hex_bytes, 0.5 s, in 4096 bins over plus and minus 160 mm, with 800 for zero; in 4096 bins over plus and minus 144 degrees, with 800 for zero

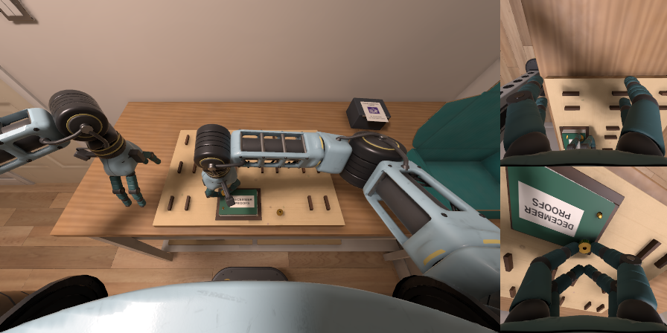R -82 479 249, -6 99 14, -92 0 -40, 13, tips 19 -13 131, 19 16 131, -19 7 128, -19 -6 128. L -291 428 243, 0 100 0, 1 0 100, 112, tips 19 65 131, 19 -65 131, -19 -66 131, -19 65 131. Base. Head 0 56. Camera 538, 0 83 56, 100 0 0

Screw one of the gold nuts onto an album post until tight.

7FF84B7BF7DA80170AB937FB74781C8008BC81D8008A482580074F825800800800800800800000800800800800800800800800800800800800800800800800800
